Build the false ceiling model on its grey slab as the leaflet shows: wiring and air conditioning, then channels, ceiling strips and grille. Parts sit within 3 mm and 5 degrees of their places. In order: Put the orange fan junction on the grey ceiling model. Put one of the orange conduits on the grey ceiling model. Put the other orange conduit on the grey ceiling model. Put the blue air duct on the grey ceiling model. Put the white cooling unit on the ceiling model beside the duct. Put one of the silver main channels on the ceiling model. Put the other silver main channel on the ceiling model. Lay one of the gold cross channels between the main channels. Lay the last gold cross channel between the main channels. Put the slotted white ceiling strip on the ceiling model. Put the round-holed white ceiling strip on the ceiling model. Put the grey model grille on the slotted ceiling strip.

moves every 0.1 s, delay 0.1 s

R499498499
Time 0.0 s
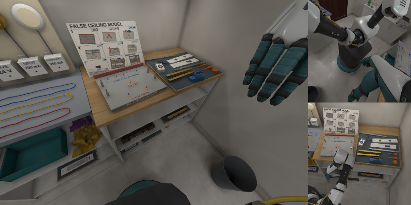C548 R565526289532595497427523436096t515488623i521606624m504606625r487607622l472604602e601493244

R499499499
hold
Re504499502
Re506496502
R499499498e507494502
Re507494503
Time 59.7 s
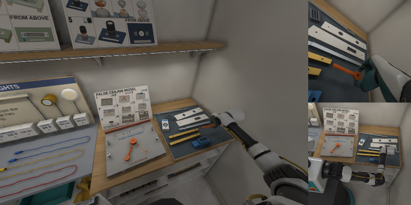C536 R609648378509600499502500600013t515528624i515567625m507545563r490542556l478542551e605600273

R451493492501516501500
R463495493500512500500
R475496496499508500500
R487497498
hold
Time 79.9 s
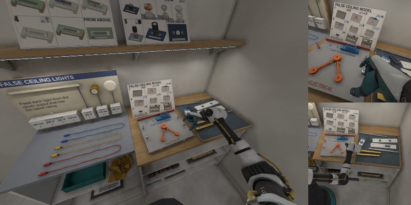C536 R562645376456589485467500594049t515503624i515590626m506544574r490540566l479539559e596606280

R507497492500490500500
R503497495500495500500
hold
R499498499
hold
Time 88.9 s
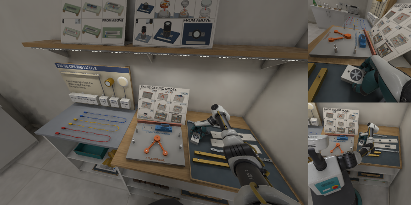C536 R577659362479590463413500549029t515516624i515576626m506544571r490540563l479539557e584603297

Rm500500497r500500497
Rm500500497r500500497l500500498
R499493498
R499485499m500500497r500501497l500500498
R497473500500501499500
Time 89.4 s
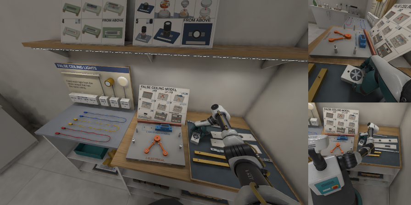C536 R577657362479590463413500549029t515516624i515576625m506544566r490540558l479540553e585603296

R491463500500504499500m500500497l500501498
R479462502500508500500
R465470505500513501500m500501498r499501499
R454481508500517501500
R450490509500520501500
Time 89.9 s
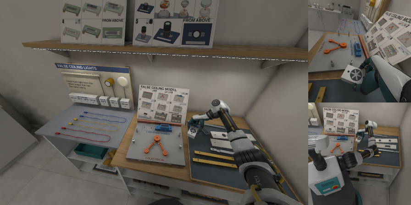C536 R564643365474591467422500563029t515516624i515576625m506545562r490542556l478541551e591604289

R448493510500520501500r500502499l500501500
R449495510500520500500
R449494510501520500500
R450495510501520500500
R449495510500520501500
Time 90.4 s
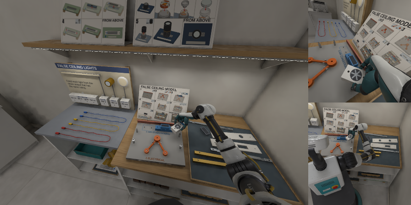C536 R541641371465591477445500584029t515516624i515576625m506545562r490543556l478542551e585613285

R449495510500520500500
R449494509500519500500
R449494509501520500500
R449495509501520500500
R449495509500520500500
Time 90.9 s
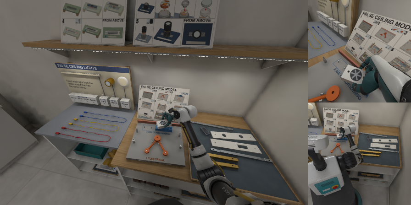C536 R514639377457590492480499598029t515516624i515576625m506545562r490543556l478542551e551628284

R449497509500519499500
R450500510500519499500
R455509508500517499500
R467524505500512499500
R481531502501507499500
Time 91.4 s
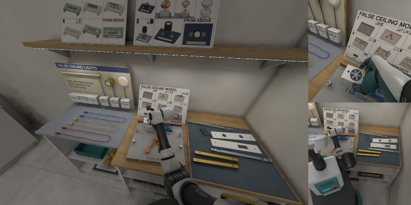C536 R493641382457590503508500600029t515516624i515576625m506545562r490543556l478542551e524628282

R493528500
R498517500
R500508499
hold
hold
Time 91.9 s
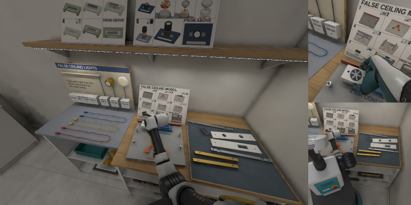C536 R490652383458590506512499599029t515516624i515576625m506545562r490543556l478542551e519629279

hold
hold
R503499499500501500500
R506501498
R505504498500501500500
R502507499
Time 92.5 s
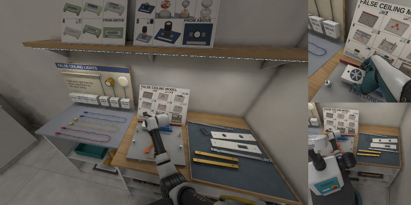C536 R492653383458590506513499599029t515516624i515576625m506545562r490543556l478542551e521629278

R500509499
R499509499
R499505499
hold
R500499498
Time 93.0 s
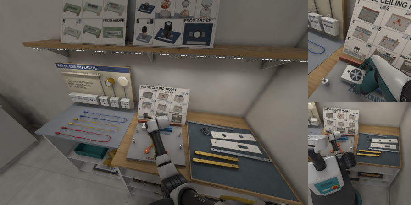C536 R492657383458590506513499599029t515516624i515576625m506545562r490543556l478542551e521630278

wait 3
Rt501508499i501493499
R499498499t499500500i500499500
R499497499t500498500i500502500
R499495499t500496500i500504500
R500488499t500494500i500506500m500499503r500499502l500499501
R503481499500500499500m500499507r500496504l501498505
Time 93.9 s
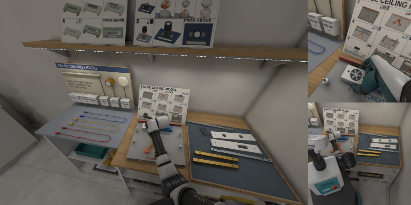C536 R492656383458590506513500599033t515514624i515579625m506545562r490543556l478542551e521630278

R518480501500501498500t500498500i500502500m500499509r500499505l500499503
R535484502499502497500r500499503l501498506
R547490502499502496500m500500505r500501504
R549494502499501495500
R540497501500501496500m500500502r500501503l500500502
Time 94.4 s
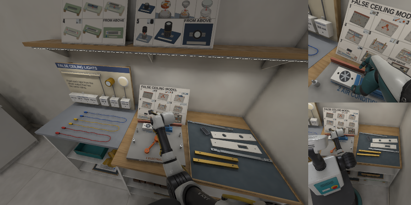C536 R504650384461592506515500599038t515510624i515583625m506543572r490541561l479539557e529630280

R527497501500501497500r500500502
R513498500
Rt499500500r500499501
R501499499r500499501
Rt498501500
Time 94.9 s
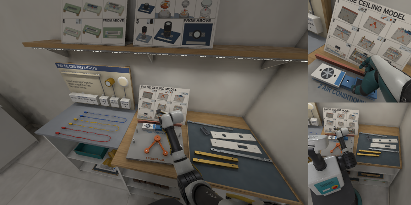C536 R516649385465594506516499599039t516509625i515583625m506543574r490541565l478539559e538631282

Rt498502500
Rt499501500i500501500m500500501r500500501
Rt499496501i501507501m500501512
Rt499488501i504515501m499514535
Rt499482499i506516500m499537547
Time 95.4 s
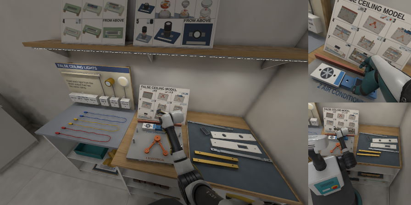C536 R516649384465594506516500599044t515507625i516588626m506543581r490540566l478539559e538631282

Rt500483497i506515497m500558537
Ri505508498m501549517
Rm501529502
Rm501511499
hold
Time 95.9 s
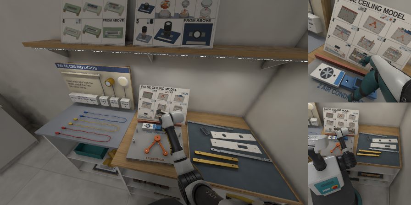C536 R516649384465594506516499599096t515488623i524606624m506604626r490540566l478539559e538631281

R499498499
Rt500506502i500497501m500496500
R505495499t500518502i500488501m500488500
R513491500500500499500m500488500
R526485501500501498500t500512500i500489500m500488500
R535481501500501497500t500510499i500490499m500488500
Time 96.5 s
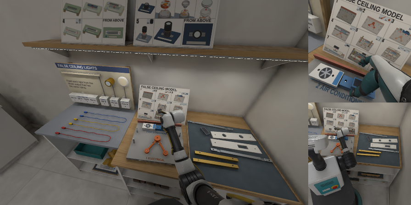C536 R520648385466594506516500599076t515504625i524594626m506595625r490540566l478539559e543630283

R544478502500502496500t500513500i500489500m500488500
R549479502499502495500t500514500i500488500m500488500
R552481502499502495500t500512500i500487500m500488500
R553483502499502495500t500509500i500488500m500488500
R554486503500502495500t500508500i500488500m500488500
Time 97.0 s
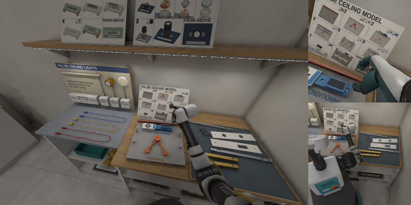C536 R540639386472596506519499598044t515519624i524578625m506578625r490540566l478539559e559626285

R555489503500502495500t500501500i500499500m500499500r500500499
R555493502499502495500t500500499i500498500m500498500r500500499
R555496502499502495500t500502499i500498499m500498499
R555500503499502494500t501508499i499493499m500494499r500500498l501500499
R555504503499502494500t500499500i500499500m500499500r500500501l501500500
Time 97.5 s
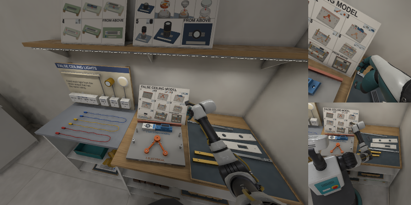C536 R571636388482598506523499597028t515526624i524568625m506568625r490540565l478539559e584614285

R555507503500502495500t500503500i500498500m500498500r499500500
R554510502500502495500t500499500i500501500m500500501r500500501l500500501
R553513502499502495500t500506499i500498499m500497499r500500499l500500499
R552515502499502495500t500499500i500500501m500500501r500500501l500500501
R548517502500502495500t500502500i500499500m500498499r500500501l501500500
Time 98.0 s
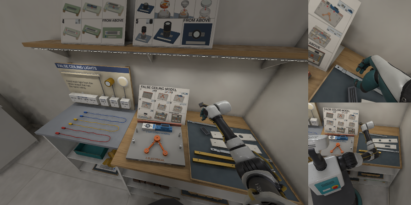C536 R596641390489599504525499597022t515529623i523566625m506566625r490540565l479539559e592607284

R542518502500502495500t500497501i500501500m500501500r500500501l500500501
R528518501i500501500m500501500
R513517500
R503511499500500499500
hold
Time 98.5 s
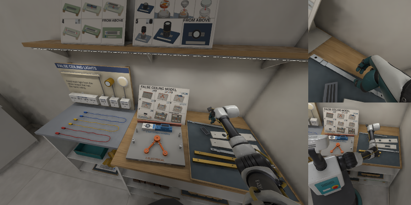C536 R614651391495600504527498596024t515528624i524567625m506566625r490540566l479539560e591606287

hold
hold
hold
R498505497
R498511495
R498514495
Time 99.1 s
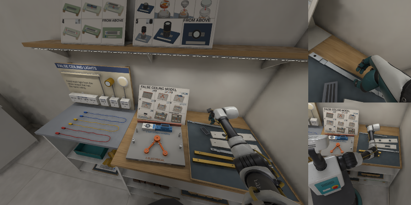C536 R614652391496600504527498596024t515528624i524567625m506566625r490540566l479539560e591606287

R499512497
R498511498
R498509499
R499507499
R500506499
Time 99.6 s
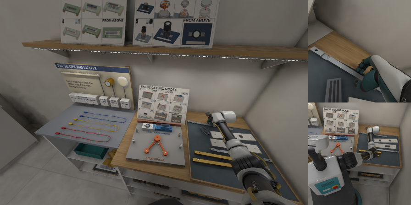C536 R614660390496600503527498596024t515528624i524567625m506566625r490540566l479539560e588609286

R499503499
R499500499
R499498497
R499498496
R498498496
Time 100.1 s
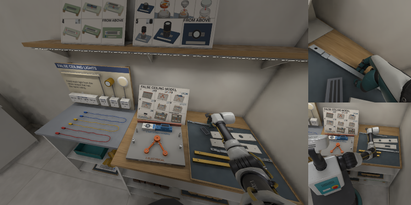C536 R614662390496600503527498596024t515528624i524567625m506567625r490540566l479539560e588609286

R498498496
hold
Rm500499500
Ri500499500
R500498499
R500498500
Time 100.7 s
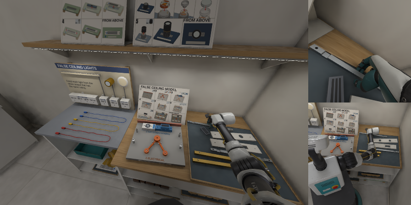C536 R613662389496600504527498596024t515528624i524567625m506567625r490540566l479539560e589609285

R500498501
hold
hold
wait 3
Rt500505500i498497500m498496500
Rt500509499m499495499
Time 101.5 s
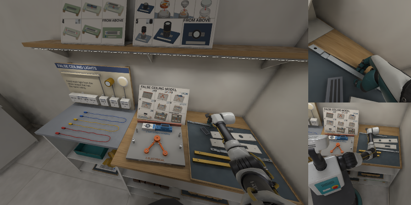C536 R614662390496600503527498596023t515528624i524566625m506566625r490540566l479539560e588609286

Ri499496500m499495498
Rt501509498i499495499m499494497
Rt501509498i500495499m499494497
Rt501511497i499494498
Rt501512497i500494498
Rt500512497m499494498
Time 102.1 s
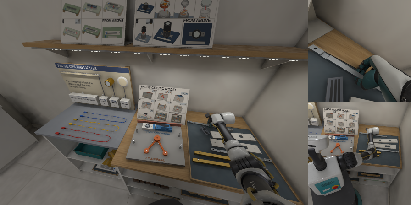C536 R614662390495600503527498596012t515535624i522562625m504562624r490540566l479539560e588609286

hold
Rt500512496
hold
hold
R499491498
R499485498
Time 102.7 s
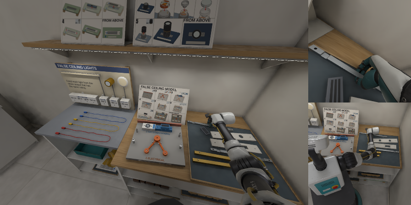C536 R614662389496600503527498596012t514536624i522562625m502562625r490540566l479539560e588609286

R499481499
R499482499
R499488498
hold
hold
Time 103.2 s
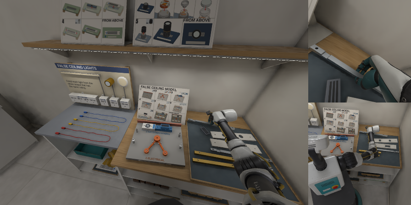C536 R613656389496600503527498596012t515536624i522562625m502562625r490540566l479539560e591608285

hold
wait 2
R500496499
R500496500
hold
hold
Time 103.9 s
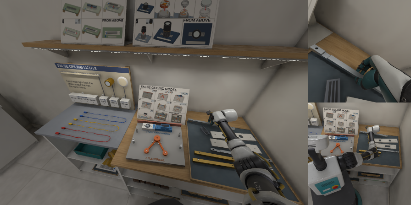C536 R614656390496600504527498596012t515536624i522562625m502562625r490540566l479539560e590607286

hold
R499492498
R499485498
R499477498
R499473497
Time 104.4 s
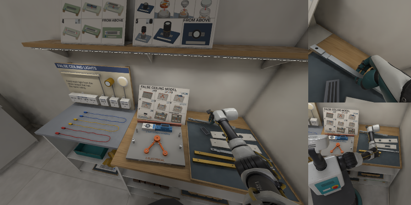C536 R614653389496600503527498596012t515536624i522562625m502562625r490540566l479539560e591607285

R498469494
R498469489
R497478482
R496488477
R495495479
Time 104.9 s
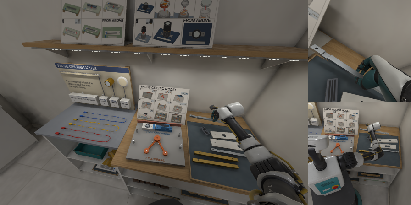C536 R613641384496600504527498596012t515536624i522562625m502562625r490540566l479539560e603599277

R496496484
R497497491
R498498496500499500500
hold
hold
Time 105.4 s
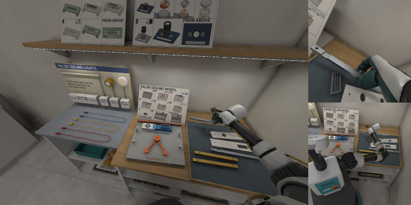C536 R612641380496600504527498596012t515536624i522562625m502562625r490540566l479539560e608594273

hold
B497502498
B490510491
B480520482
B471529474
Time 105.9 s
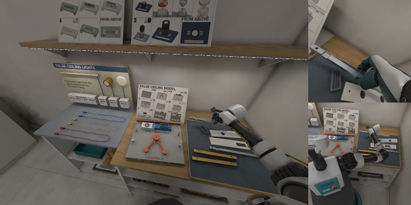C537 R611642378495600503527499596012t515536624i522562625m502562625r490540566l479539560e607593269

B466535469
B463538467
R500498499 B465536468
B471529473
B478522480
